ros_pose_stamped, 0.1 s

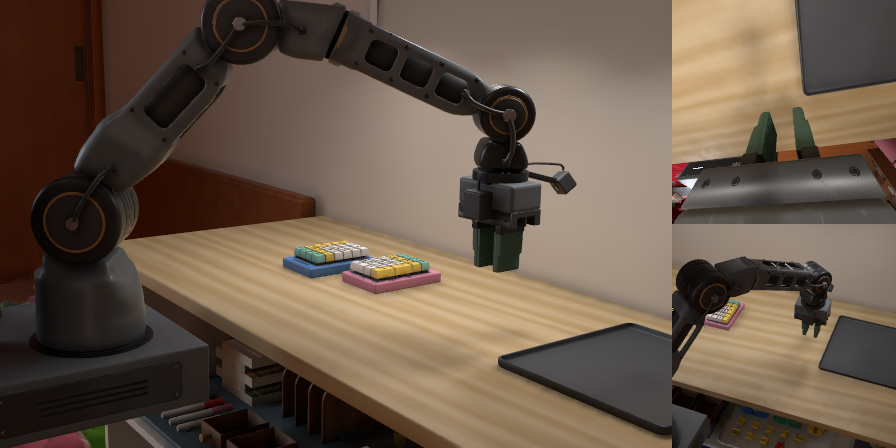R 496 -297 128, 1 -1 -100, 1 -100 1, 23. Base. Camera -307 -1103 407, 55 81 -21, 83 -56 2
pose: {position: {x: 0.4960, y: -0.2974, z: 0.1283}, orientation: {x: 1.000, y: 0.007, z: 0.003, w: 0.003}}
gripper: {position: 0.0235}
base: {forward: 0.0000, left: 0.0000, turn_left: 0.000}

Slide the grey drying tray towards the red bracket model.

pose: {position: {x: 0.4459, y: -0.2643, z: 0.1492}, orientation: {x: 1.000, y: 0.007, z: 0.001, w: -0.001}}
